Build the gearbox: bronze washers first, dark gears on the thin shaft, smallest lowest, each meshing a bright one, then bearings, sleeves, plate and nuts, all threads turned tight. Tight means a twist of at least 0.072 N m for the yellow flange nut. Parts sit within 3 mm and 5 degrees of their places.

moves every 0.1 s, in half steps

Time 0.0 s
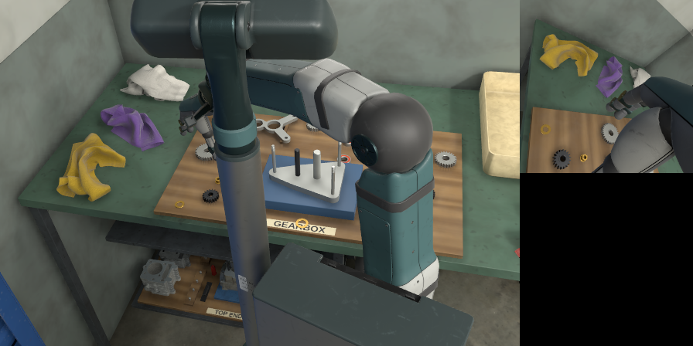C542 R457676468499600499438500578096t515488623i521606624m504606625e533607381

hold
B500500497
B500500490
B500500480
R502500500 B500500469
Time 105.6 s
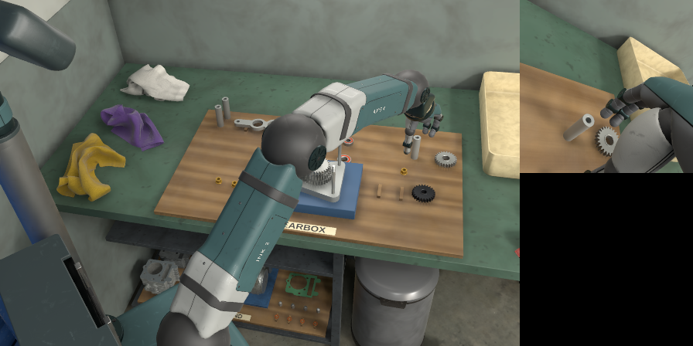C542 R580708500497600502571501570072t515503625i524590626m506590625e505637412

R593552515502508498500
R573550512502506498500
R552542509502504498500
R526522503
R508508500
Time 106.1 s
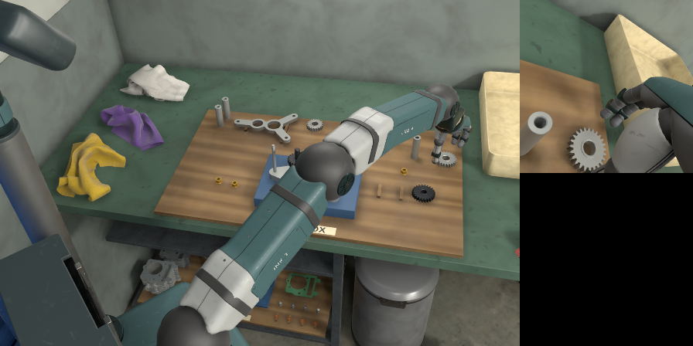C542 R596719503498600503574500567072t515503625i524590626m506590625e516655418

R500500500500500500500
R500500500
hold
R500502500t500504500i500497500m500495500
R500516500
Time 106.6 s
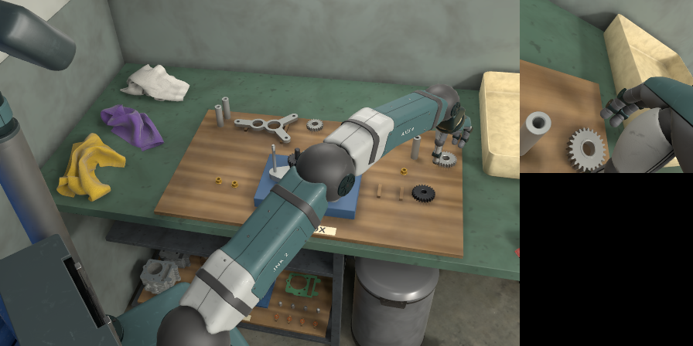C542 R597719503498600503575500567071t515504625i524589626m506589625e516655418

R500532502i500497500m500495500
R500532502t500504500i500497500m500495500
R500522502i500497500m500495500
R500510500t500504500i500496500m500495500
Rt500504500i500496500m500495500
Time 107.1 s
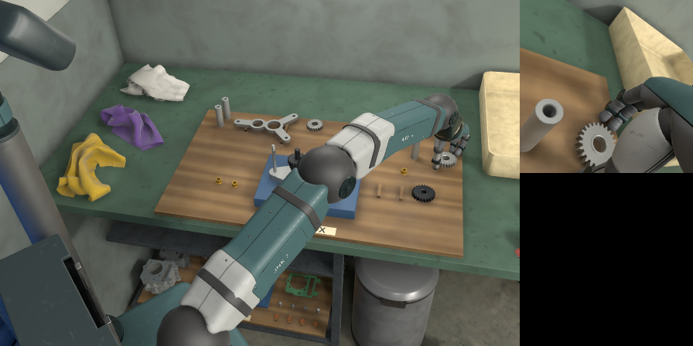C542 R597725503498600503574500567060t516509625i524585626m506582625e517657419

Rt500504500i500496500
Rt500504500i500496500m500495500
Rt500504500i500495500m500495500
Rt500504500i500495500m500495500
Rt500504500i500495500m500501500
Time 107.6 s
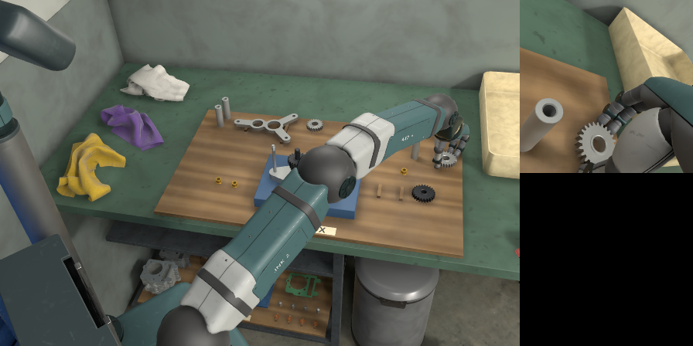C542 R597725503498600503574500567048t516514625i524577626m506577625e517657419

Rt500499500i500494500m500501500
Rt500502500i500498500m500499500
Rt500507499i500497499m500496499
Rt500513498i499495499m500494499
hold
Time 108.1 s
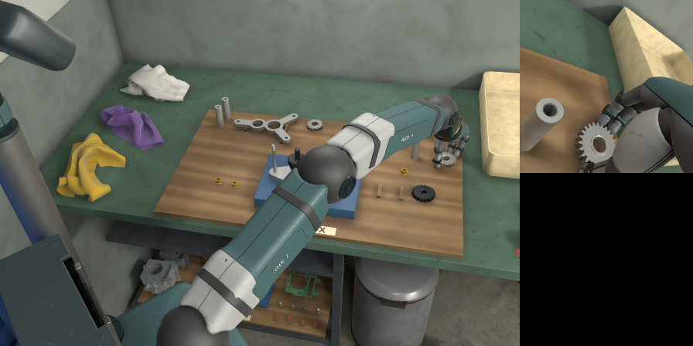C542 R597725503498600503574500567046t515515624i524576626m506576625e517657419

Rt501513498i499493499m500494499
R500502500m500493499
R500494500
R498484500
R494466498
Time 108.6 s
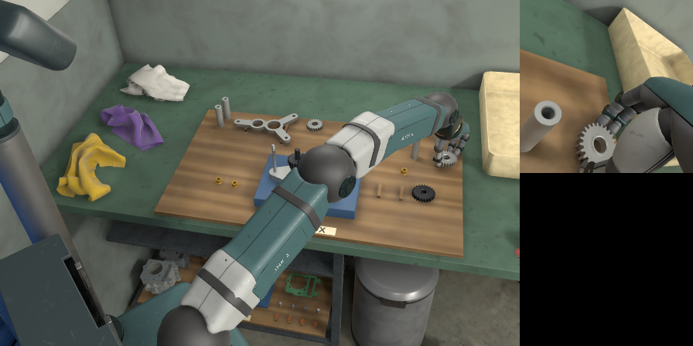C542 R597723503498600503574500567045t515515624i524575625m506575625e517657418

R484452495
R463436490500498500500
R439430485500494500500
R419432479500492500500
R409444477500492500500
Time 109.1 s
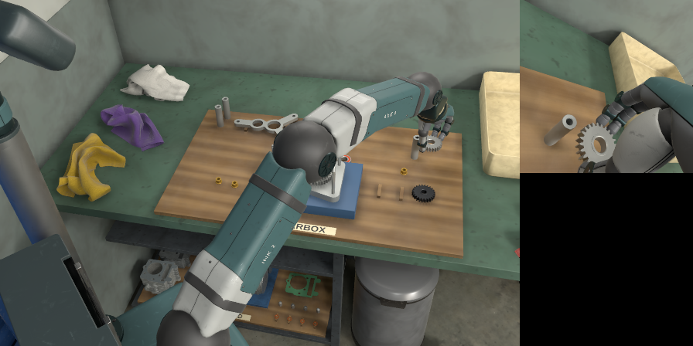C542 R583707499498600503572499570045t515515624i524575625m506575625e508639413

R401454476500492502500
R397460474498490502500
R395464474498488502500
R395466476500488500500
R393464476500488500500
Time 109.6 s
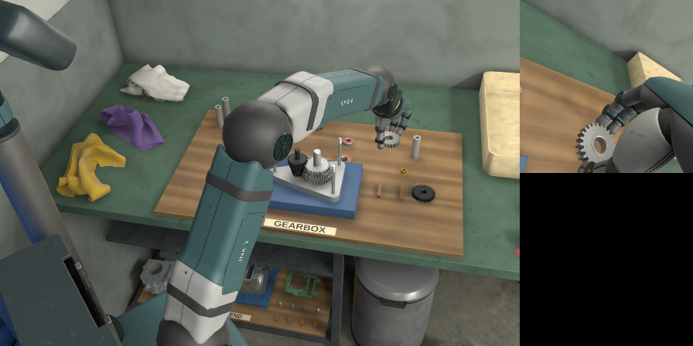C542 R556698493498600503565499576045t515515624i524575625m506575625e491621401

R395464476500488502500
R395470476498488502500
R393476476498486502500
R391486476498484502500
R395496476500486502500
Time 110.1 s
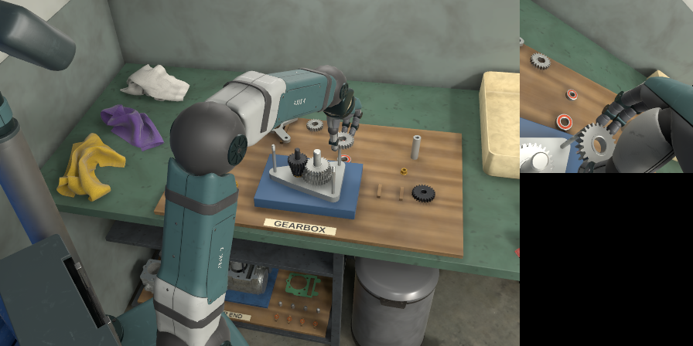C542 R529692485498600502555499584045t515515624i524575625m506575625e476611388

R413502481500488502500
R437504488500490502500
R464502496
hold
hold
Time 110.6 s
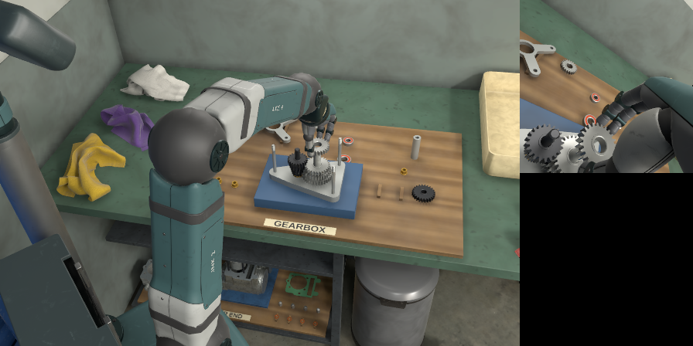C542 R518692483497600502550500586045t515515624i524575625m506575625e470608382

hold
hold
R500500500
R500504502500498500500
R500512504
R498516504
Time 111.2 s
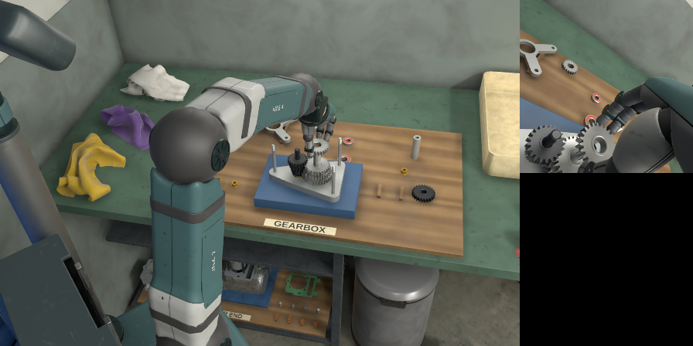C542 R518693484497600502550500587045t515515624i524575625m506575625e471609382

R498518500
R500518500498496498500
R500520500496492494500
R498522502496488492500
R496520500496486492500
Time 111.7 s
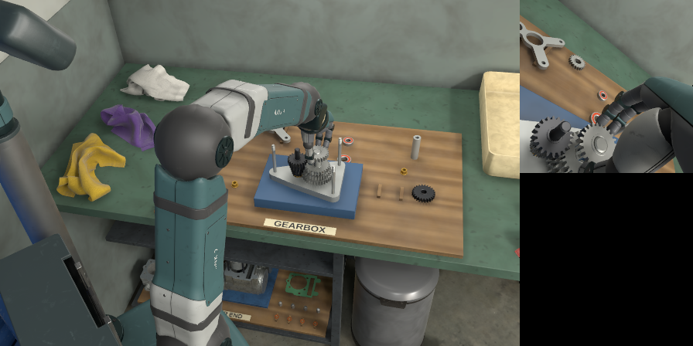C542 R517698484499600500546500589045t515515624i524575625m506575625e472609385

R498520500496488494500
R498520500
R500518500t503512499
R500516500
R500512500
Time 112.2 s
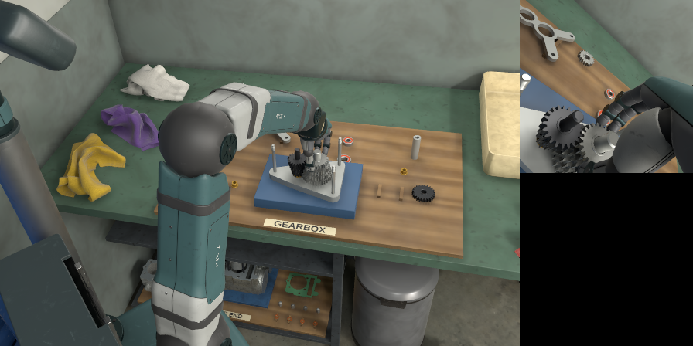C542 R517704484503600498540500591045t516515624i524575625m506575625e473610387

hold
hold
R500498500500500500500t501509499i499495499m500495499
R500496500t500503500i500498500m500498500
R500486500t500499500i500501500m500501500
R500470500t500497500i500503500m500503500
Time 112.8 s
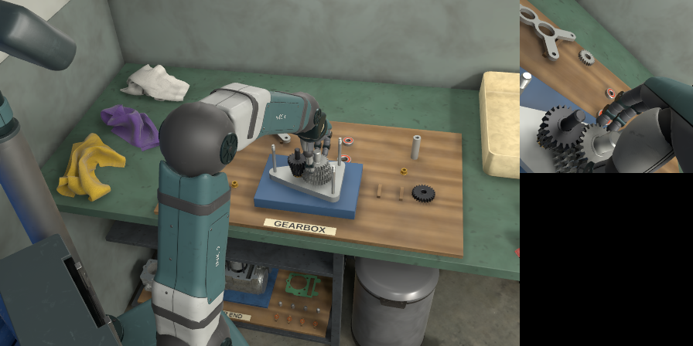C542 R517704484503600498540500591047t516514625i524576626m506576626e472610387

R504446498500502500500t500495500i500505500m500505500
R516432497500504500500t500488500i500515500m500514500
R546440493500512502500t500491500i500513500
R575458488502518502500
R593490485502522502500
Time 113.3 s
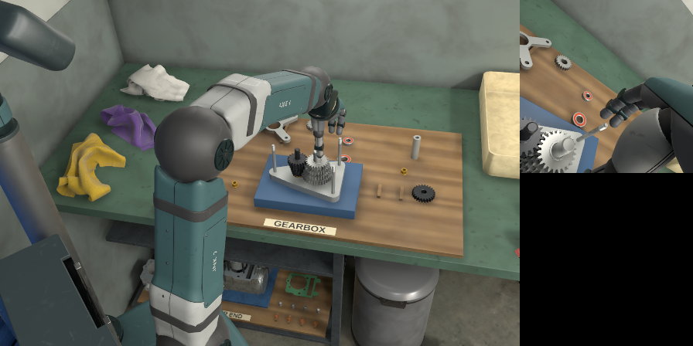C542 R526690483502600499547500588071t516504625i524590626m506590625e472609383

R597518483502522502500
R597542483502522502500t499500500
R595552483502522502500
R591556483502520502500
R591556483502518500500
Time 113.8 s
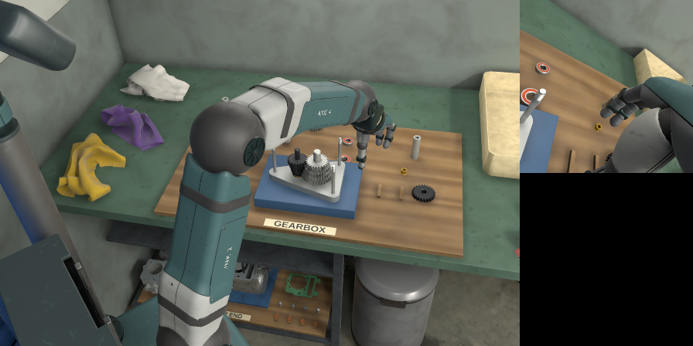C542 R550699479499600500564500577072t515503624i524591625m506590625e483613391

R591556483502518500500
R591554483502518502500
R589554485502518502500
R583554485504516500500
R563548488502512500500
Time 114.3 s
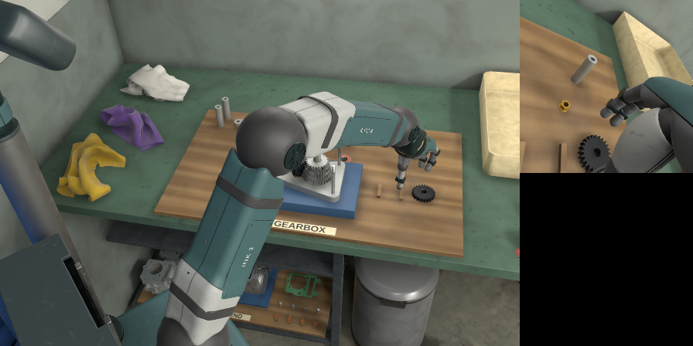C542 R572714476498600502575500566072t515503625i524591625m506591625e497622398

R541538490502508500500
R518522495
R506508496
hold
hold
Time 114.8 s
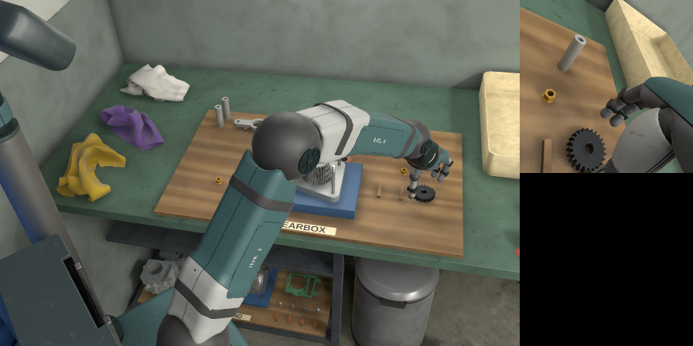C542 R577719475498600503578500563072t515503625i524591625m506591625e501625400

R500516500t500504500i500495500m500495500
R500532502
R500534502t500504500m500495500
R500524500t500504500i500495500m500495500
R500510498t500504500i500495500m500495500
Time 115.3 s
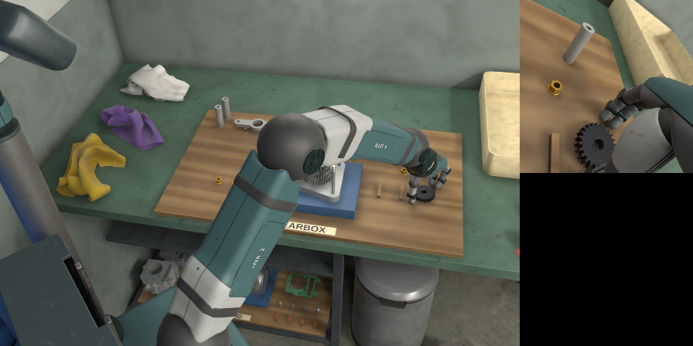C542 R578724475498600503577500563064t515507625i524586625m506585625e503627401

Rt500504500i500495500m500495500
Rt500504500i500495500m500495500
Rt500504500i500495500m500495500
Rt500504500i500495500m500495500
Rt500504500i500495500m500495500
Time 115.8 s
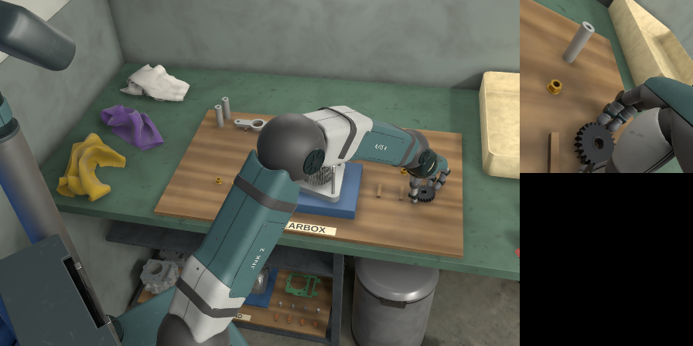C542 R578725475498600503577499563051t515513625i524577626m506581625e503627401

Rt500504500i500499500m500495500
Rt500499500m500495500
Rt500500499i500499500m501500500
Rt500505500i499495500m500499500
Rt501510499i499493499m500498499
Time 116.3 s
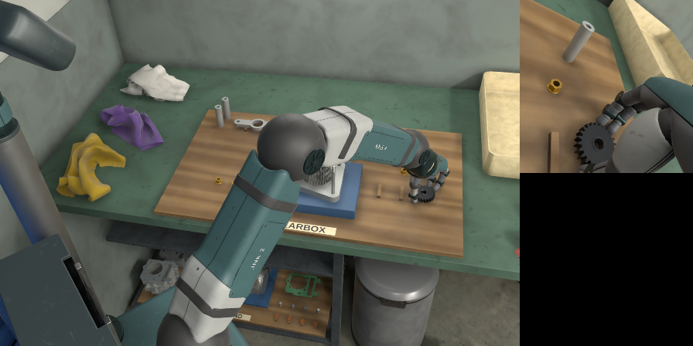C542 R578725475498600503577499563048t515514624i524576626m506577625e503627401

Rt501513499i499493499m500496500
hold
R500502502t501513499i500492499m500495500
R500494502t501513498m500495499
R498482502
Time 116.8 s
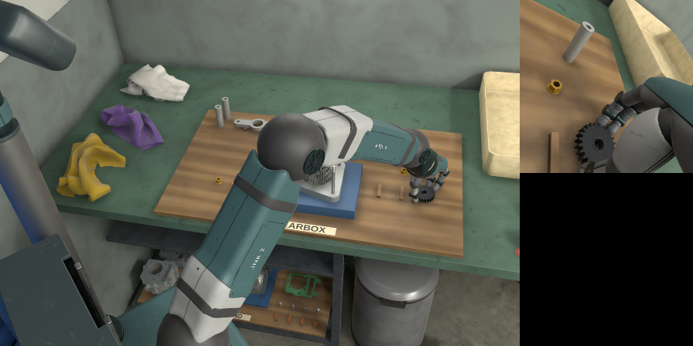C542 R578724475498600503577500563045t515516624i524575626m507575625e503627401

R494464502500498500500
R484452501
R454442507500494500500
R423440512500488500500
R407438515500486500500
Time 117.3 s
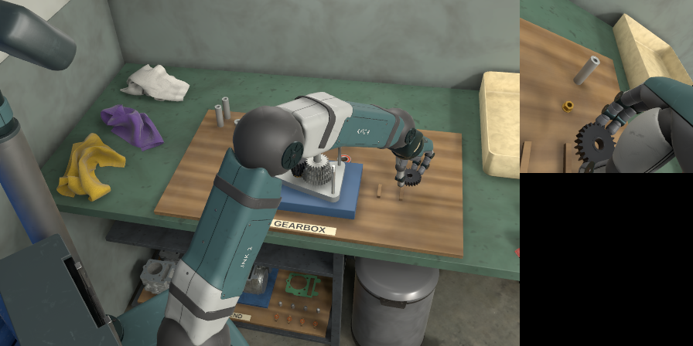C542 R566711476498600503573499568045t515516624i524575626m507575625e495620397

R403440517500484500500
R401442516500484502500
R397442518500484502500
R397442518500482502500
R397444518500480500500
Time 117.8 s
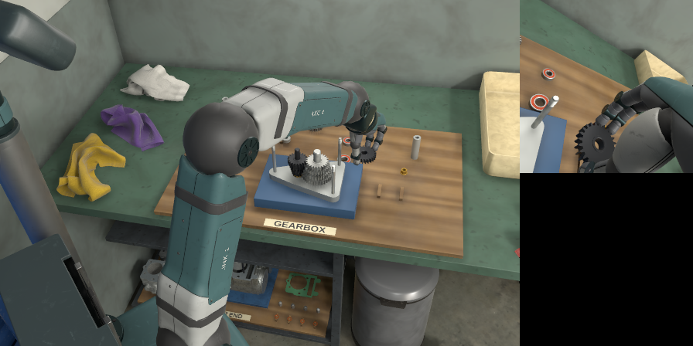C542 R541696480498600503562499578045t515516624i524575626m507575625e480612389

R393454518500480500500
R389468520500480502500t502513499
R387486522498478502500
R389500520498478502500
R407508517500482502500
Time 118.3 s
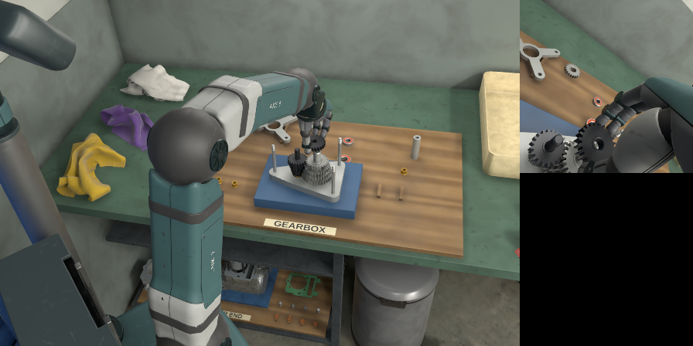C542 R513691484497600501546500589045t515516625i524575626m507575625e470608382

R431510512500486502500
R461508508
hold
hold
hold
hold
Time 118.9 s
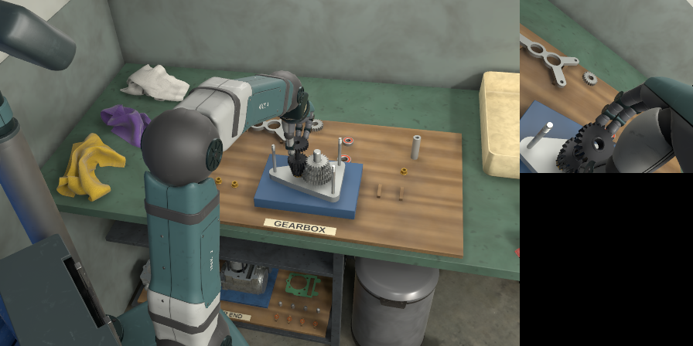C542 R507692486497600501543500590045t515516625i524575626m507575625e468608381

hold
R500506502
R500514504
R502518502
R502518500
R500522500
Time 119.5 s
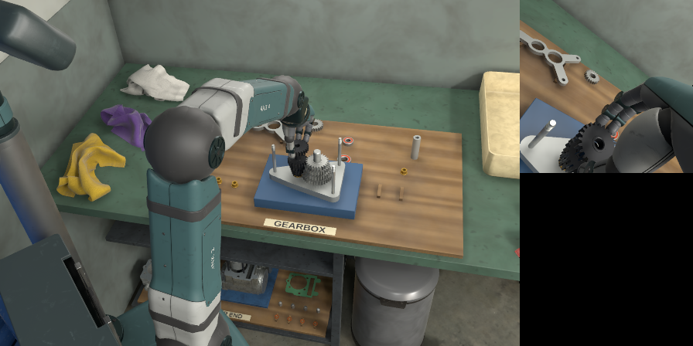C542 R507696486497600501543500590045t515515625i524575626m507575625e469608383

R500528500
R500526500
R500520500
hold
R500504500
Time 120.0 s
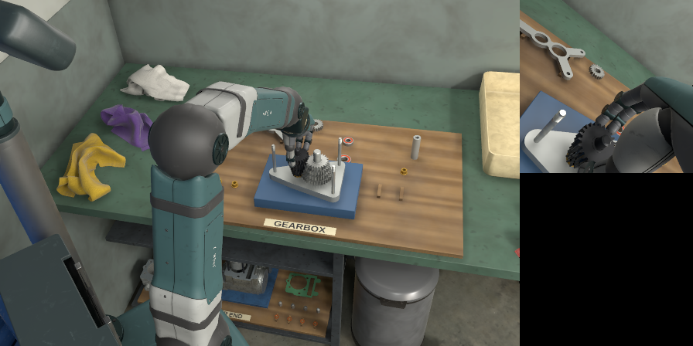C542 R507701486496600501543500590045t515515625i524575626m507575625e470609385

hold
R500500500
Rt502510499i499494499m499497500
R500498500t501503500i500498500m500499500
R500494500t500499500i500501500m500501500
R500484500t500497500i500503500m500503500
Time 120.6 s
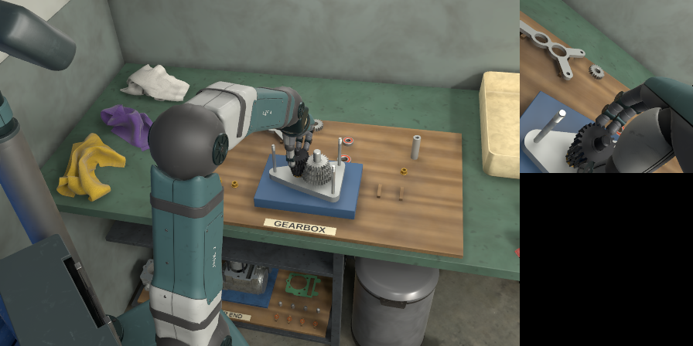C542 R507701486496600501543500590047t515514625i524575626m506576625e470609385

R502472504t500495500i500505500m500505500
R505460520t500490500i500512500m500511500
R510456545500498500500t500493500
R516476571i499507499
R521504591500496500500t500500499
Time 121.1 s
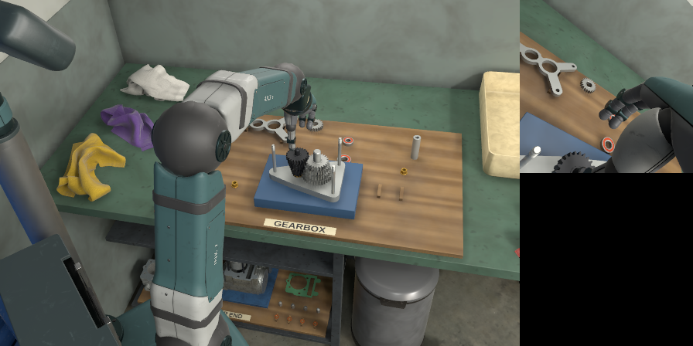C542 R509692495496600501542500591067t515506625i524587626m507587625e471610389

R523530597
R523544593502498498500
R523552591502498498500
R521554591502498500500i500499500
R521554591502498500500
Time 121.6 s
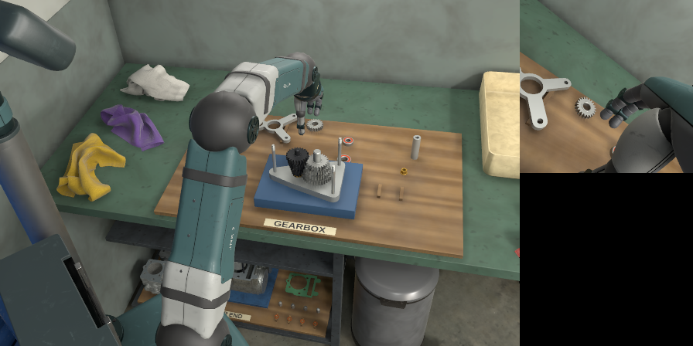C542 R515703520496600501539501592067t515506624i524588625m507587625e479624412

R521552591
R521552589502498498500
R519552583
R514546565
R512536545502500500500
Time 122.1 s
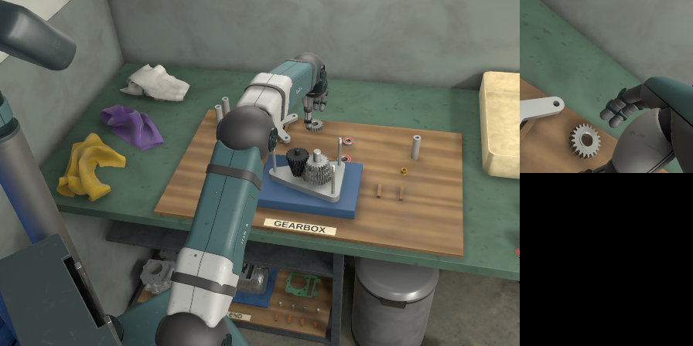C542 R520716541496600501538501593066t515506624i523587625m507587625e485644431

R507520522
hold
R500500500
hold
R500504500t500506500i500494500m500495500
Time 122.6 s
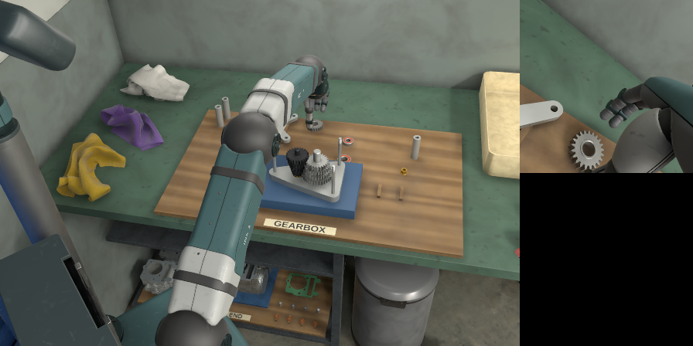C542 R520719544497600501538500593066t515506624i523587625m507587625e486649433

R500516500
R500530500t500506500i500494500m500495500
R500532500t500505500i500495500m500495500
R500524500t500505500i500495500m500495500
Ri500495500m500495500
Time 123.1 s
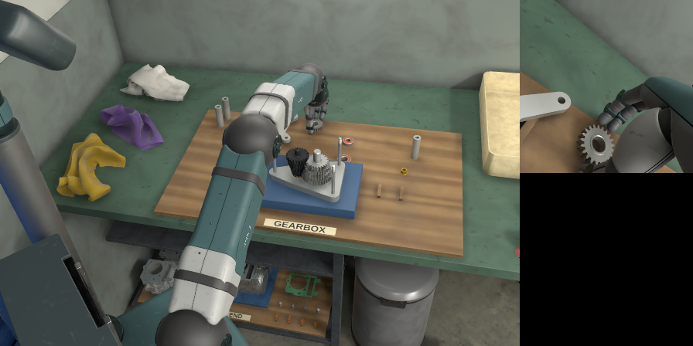C542 R520725544497600501538500593050t515514624i523578625m506580625e486650434

Rt500504500i500495500m500495500
R500504498t500504500i500496500m500495500
Ri500496500m500495500
Rt500499500i500501500m500495500
Rm500495500
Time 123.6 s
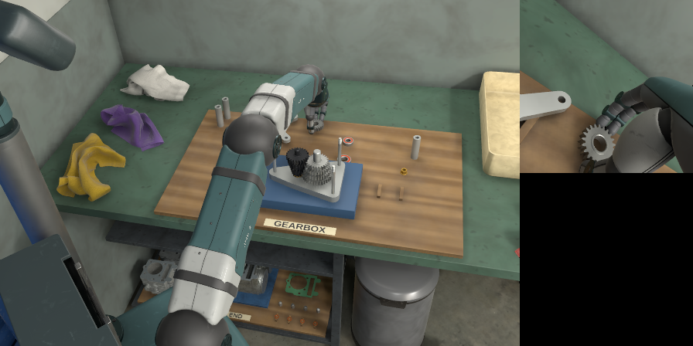C542 R520725544497600502538500593042t515517624i524574625m507574625e486650434

hold
Rt500504500i500498500m500499500
Rt500510499i500495500m500498499
Rt500514498i500494499m500496498
Rt500512498
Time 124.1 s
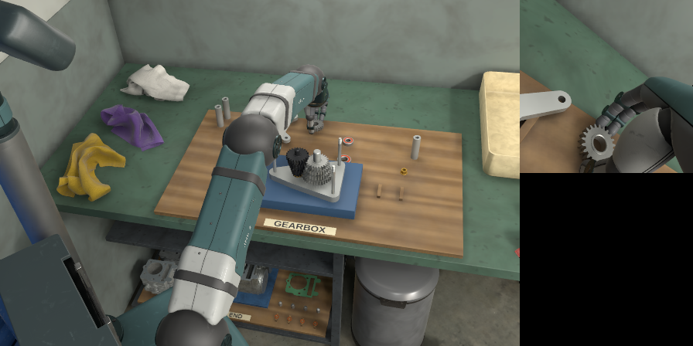C542 R520725544497600502538500593040t515518624i524573625m507573625e486650434

Ri499494499m500494499
hold
R500502500
R500494500
R500484496
